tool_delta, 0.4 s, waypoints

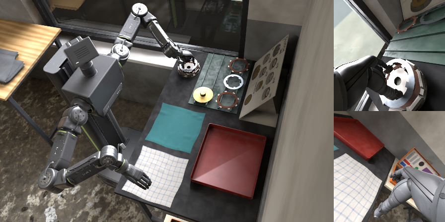R -294 1249 522, 0 100 0, 91 0 -42, 81, tips 13 -10 103, 18 89 104, 3 90 105, -11 90 102, -24 88 86. L -60 1367 1297, 1 100 1, -81 1 -59, 44, tips 16 -1 105, 13 -79 105, 5 -37 63, -8 -34 56, -18 -33 50. Base. Camera 1422, -11 81 57, 99 14 0

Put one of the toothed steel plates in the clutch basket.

R500500500500500500500 L499501502500500500536t499528489i500484496m500499500r500500500l501500499 B500500500
